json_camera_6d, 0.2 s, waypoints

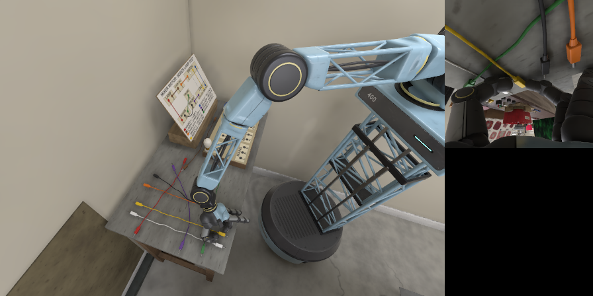R -5 379 879, 24 82 52, 83 -45 33, 22, tips 0 -23 157, 30 123 158, 0 22 160, -30 125 157. Base. Camera 1732, 6 -61 -79
{"arm": {"position": [-0.005, 0.379, 0.879], "rotation": [-0.507, -0.348, 0.789, 0.827, -0.453, 0.332], "gripper": 0.022, "thumb": [0.000, -0.023, 0.157], "index": [0.030, 0.123, 0.158], "middle": [0.000, 0.022, 0.160], "ring": [-0.030, 0.125, 0.157]}, "base": [0.000, 0.000, 0.000]}

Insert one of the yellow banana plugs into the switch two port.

{"arm": {"position": [-0.004, 0.380, 0.881], "rotation": [-0.507, -0.350, 0.788, 0.827, -0.453, 0.332], "gripper": 0.023, "thumb": [0.000, -0.024, 0.158], "index": [0.030, 0.125, 0.156], "middle": [0.000, 0.022, 0.160], "ring": [-0.030, 0.124, 0.157]}, "base": [0.000, 0.000, 0.000]}
